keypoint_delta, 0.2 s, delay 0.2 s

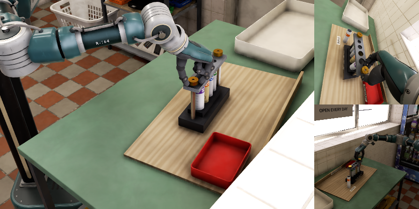R 65 571 835, -1 100 -1, 89 1 45, 25, tips 15 26 124, 24 67 125, 5 66 125, -10 43 56, -22 42 51. Base. Camera 748, -3 61 79, 100 5 0

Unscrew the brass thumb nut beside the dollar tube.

R501500500489499535509500467t501497500i500503500m500503500r500499503l501499501
